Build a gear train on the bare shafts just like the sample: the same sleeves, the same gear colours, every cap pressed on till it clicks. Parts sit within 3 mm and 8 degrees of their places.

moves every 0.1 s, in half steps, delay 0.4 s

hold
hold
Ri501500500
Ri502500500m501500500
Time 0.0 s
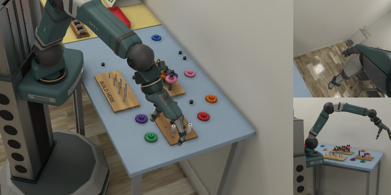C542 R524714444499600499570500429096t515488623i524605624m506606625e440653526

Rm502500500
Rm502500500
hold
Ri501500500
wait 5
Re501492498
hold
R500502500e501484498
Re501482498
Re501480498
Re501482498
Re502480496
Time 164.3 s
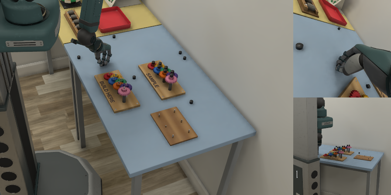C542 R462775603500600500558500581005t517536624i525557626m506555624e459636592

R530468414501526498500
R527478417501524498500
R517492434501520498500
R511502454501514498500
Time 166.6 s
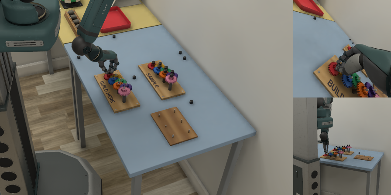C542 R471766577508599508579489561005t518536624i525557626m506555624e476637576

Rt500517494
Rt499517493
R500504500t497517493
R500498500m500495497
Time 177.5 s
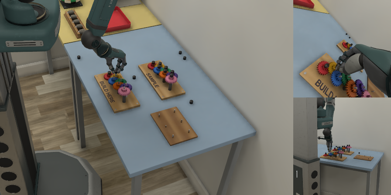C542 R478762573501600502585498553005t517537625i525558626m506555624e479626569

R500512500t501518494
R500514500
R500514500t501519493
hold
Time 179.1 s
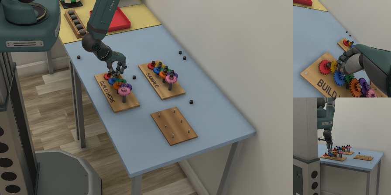C542 R478765573499600503586499551004t513537624i526557626m506555625e480629569

R499490502t500492500i501510499m500510500
R496478503t502492500i498509499m500511500
R491470513500496500500t502496500i498504499m500507500
R484468530500488500500m500501501
R469478554500478500500i499498500m500499500
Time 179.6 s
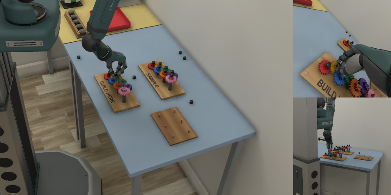C542 R478765573499600503586499551011t513534625i526560626m506558625e480629569

R454490573500470500500
R439502583498466499500m500499500
R431510585498462499500
R421516582498460499500
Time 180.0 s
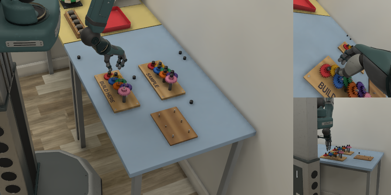C542 R476759577499600503583499556023t515528625i524566625m506566626e477623571

R416516580498460499500
R410516574498462499500
R407514568500462500500
R407516559500466500500
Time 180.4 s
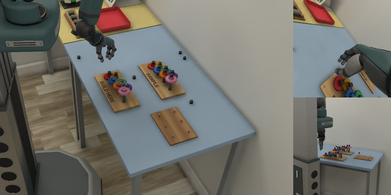C542 R464760593499600502566499575022t515528625i524565626m506565626e465622585

R410518549500468500500
R428520536500476500500
R448518524502484501500
R471514512502492501500
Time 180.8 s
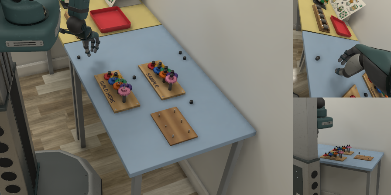C542 R446763608500600500543500590022t515528625i524565626m506565626e448624597

R486510504
hold
hold
R500500500
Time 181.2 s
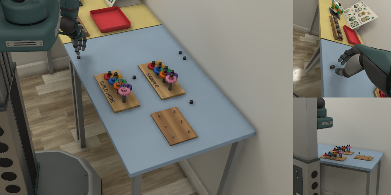C542 R433767614500600500529500596022t515528625i524565626m506565626e435628603

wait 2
R500510500
R501522498
R501530498
R502530501
R500524500
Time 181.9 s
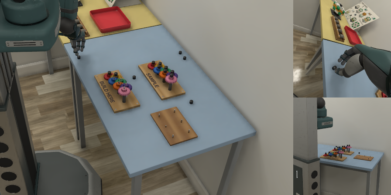C542 R432768615500600500528500596022t515528625i524565626m506565626e433629604

R500516500
hold
hold
hold
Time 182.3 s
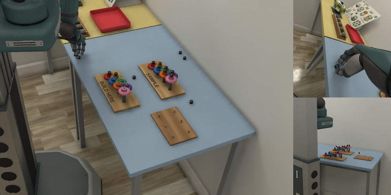C542 R433773615500600500528500596022t515528625i524565626m506565626e433635605

R497500496t500505500i500494500m500494500
R497500494
Rt500505500i500494500m500494500
Rt500505500i500494500m500494500
Rt500505500i500494500m500494500
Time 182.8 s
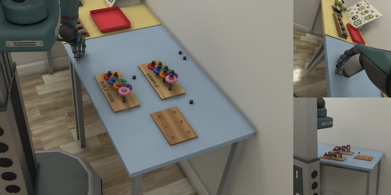C542 R433775615500600500528500596022t515528625i524565626m506565626e434637605

Rt500501499i500497499m500499499
Rt501511496i499495497m500496497
Rt502521492i498492496m499492495
Rt504524491i498490496m499490495
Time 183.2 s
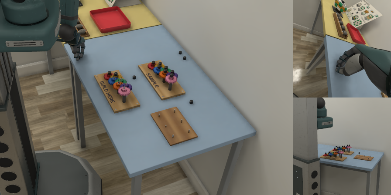C542 R432775614500600500528500596010t515533625i524559626m506558626e433637605

hold
Rt505521492i497489496
Rt504520492
hold
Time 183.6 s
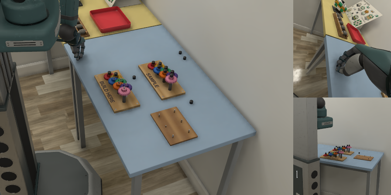C542 R432775614500600500528500596007t515535624i524557625m507556625e433637605

Rt502519492m500492496
hold
hold
hold
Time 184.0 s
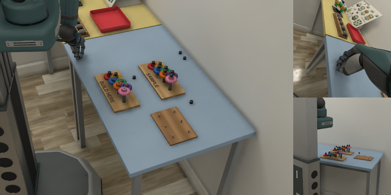C542 R432775614500600500528500596005t517537624i524558626m506556625e433637605

hold
R501490498
R505480496
R520472488500506500500
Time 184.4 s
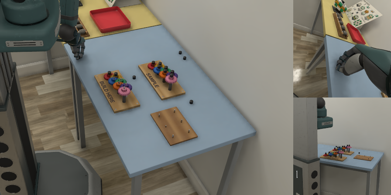C542 R432775614500600500528500596005t517537624i524558626m506556625e433637605

R538466480500514500500
R560466464502522501500
R579470450503528499500
R589476437504532497500
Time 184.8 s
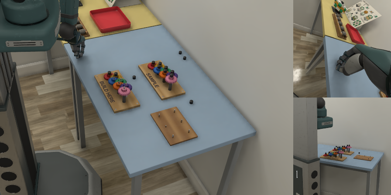C542 R433773613500600500529500596005t517537624i524558626m506556625e434635605

R590478426505536496500
R586480417506538497500
R582480412506538494500
R575480407506538494500
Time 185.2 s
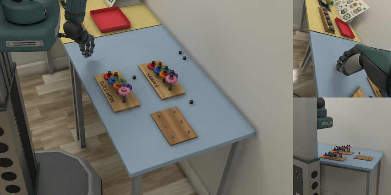C542 R446766606501600502545498589005t517537624i524558626m506556625e445629600

R568480403506538494500
R558482402503538495500
R550488404503536495500
R536496421500528496500
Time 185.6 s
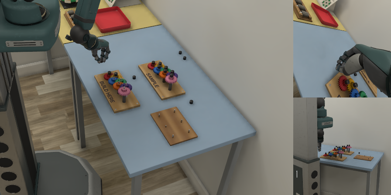C542 R463762589504600505567493574005t517537624i524558626m506556625e463629588

R524502443499520497500
R514506466498512499500
R507508483
R503506495500502500500
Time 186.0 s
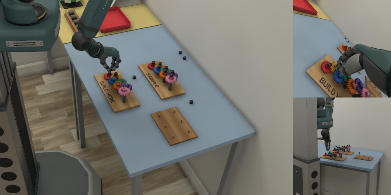C542 R474758570509599507583489554005t517537624i524558626m506556625e478629572

hold
hold
hold
hold
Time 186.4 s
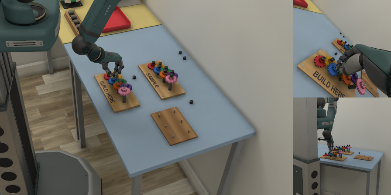C542 R476760564510599505587489548005t517537624i524558626m506556625e483632564

R500502500497500501500
R500504500495498504500
R500508500
R500510500497500505500
R500514500498500504500
R500512500
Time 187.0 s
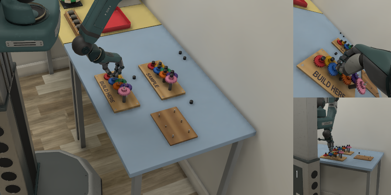C542 R476760564510599505587489548005t517537624i524558626m506556625e484632564

R500512500
R500512500
R500512500
R500512500
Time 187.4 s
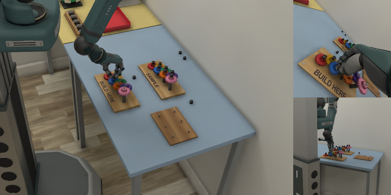C542 R476762564506600503587493549005t517537624i524558626m506556625e484632564

R500510500
Rt500518492i498490496
R500504500t499519492
R500498500t498519492
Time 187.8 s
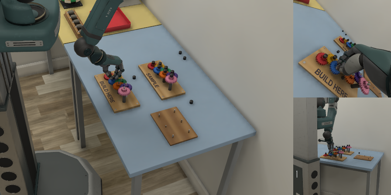C542 R476764564507600503587493549005t518538623i524558626m506555625e484634564

R500494500t497519493
R500492500t497519492
R500492500
hold
hold
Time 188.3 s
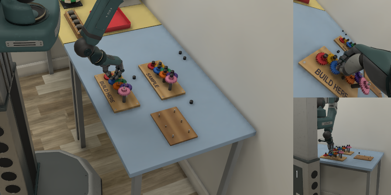C542 R476764564506600503587493549005t517538623i524559626m506555625e484634564

Rt502514495i498492497m500493497
R500496500t501505498i499497499m500498499
R500498500t500499500i500501500m500501500
Rt499497500i500503500m500503500
R500488500t499496500i500505500m500505500
R502476501t499493500i500506499m500508499
R511466508i500503500m500507500
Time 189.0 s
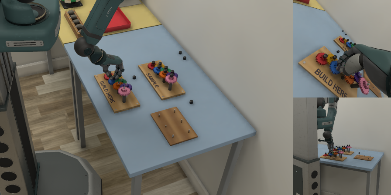C542 R476763564506600503587493549006t516537623i524559626m507557625e484633564

R523464517499498502500t500496501i500501500m500504500
R544478533498498504500m500501500
R560500544497498505500m500499500
R571524554496498507500
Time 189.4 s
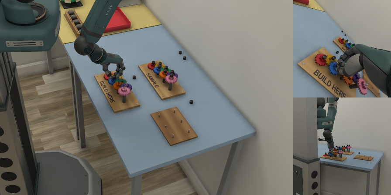C542 R477761564507600503587493549016t515533623i524564626m507562625e483631564

R572542557496496507500
R560546548497498505500
R545540535498498504500
R524526518
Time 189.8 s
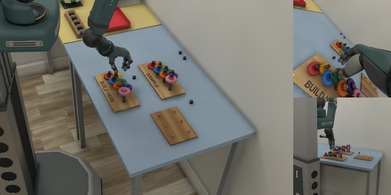C542 R485757570504600502587495550022t515528624i524565626m507566625e481621564

R510514507
R502508501
R500504500
hold
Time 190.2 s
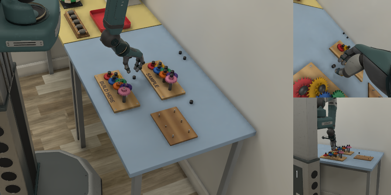C542 R497766580500600500586500552022t515528624i524565626m507565625e481625566

hold
hold
R500510500
R500522500
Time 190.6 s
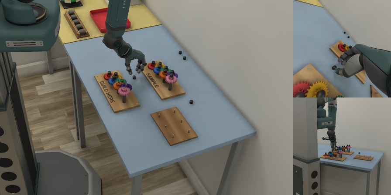C542 R498768581500600500586500552022t515528624i524565626m507565625e481627566

R500530500
R500530500
R500524500
R498516499
R500506500
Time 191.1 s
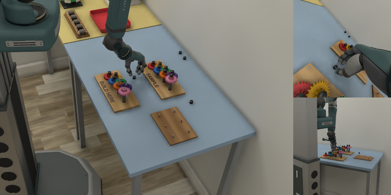C542 R499771581500600500586500552022t515528624i524565626m507565625e482629567

hold
hold
R498500499t500505500i500494500m500495500
R496500500
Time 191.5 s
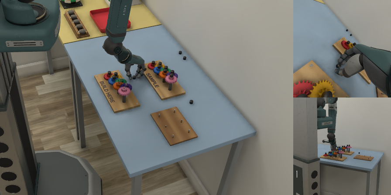C542 R498775581500600500586500552022t515528624i524565626m507565625e482634567

Rt500505500i500494500m500495500
Rt500505500i500494500m500495500
Rt500505500i500494500m500495500
Rt500500499i500493500m500497500
Rt501510497i499495498m499496498
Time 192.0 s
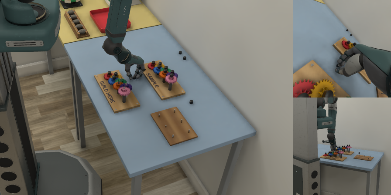C542 R498775581500600500585500552013t515532625i524560626m507561625e482635567

Rt502520493i498492496m499492496
Rt504525491i497491495m499491495
Rt504522491
hold
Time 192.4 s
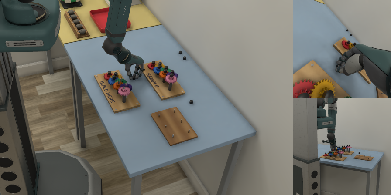C542 R498775581500600500585500552009t515533625i524556627m507558626e482635567

Rt502519492
hold
Rt500518492
hold
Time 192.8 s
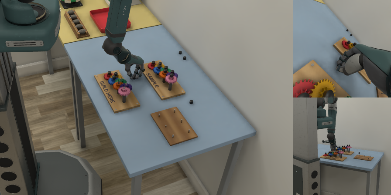C542 R498775581500600500585500552005t516537624i524557626m506558625e482635567

hold
hold
hold
R499492497
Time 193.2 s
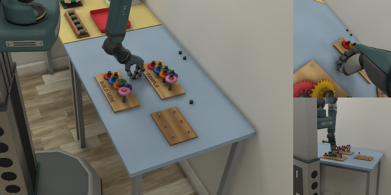C542 R498775581500600500585500552005t516537623i524557626m506558625e482635567

R497480494
R491462484501502498500
R482448470502506496500
R470436450503508495500
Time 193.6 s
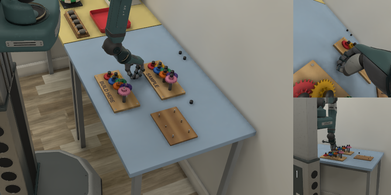C542 R498775581500600500585500552005t516537623i524557626m506558625e482635567

R462434436504510493500
R455444432505512491500
R454460434505512491500
R461480447504510493500
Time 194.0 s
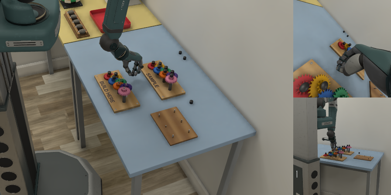C542 R495766577502600501587498550005t516537623i524557626m506558625e482628565

R473498462502506496500
R485508478501504498500
R493510492
R499506497
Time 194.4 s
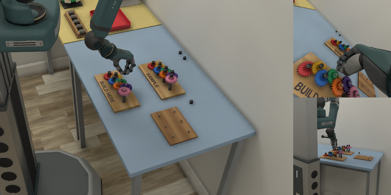C542 R486756564508600504590491542005t516537623i524557626m506558625e484622559

hold
R501502498
hold
hold
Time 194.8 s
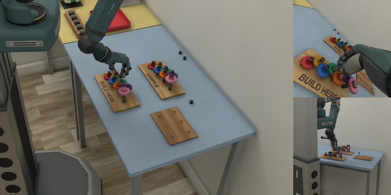C542 R484757560509599504591490540005t516537623i524557626m506558625e486626557

R500500500
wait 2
R499500502501500498500
R496500503505500496500
R496502503506502494500
R497504501
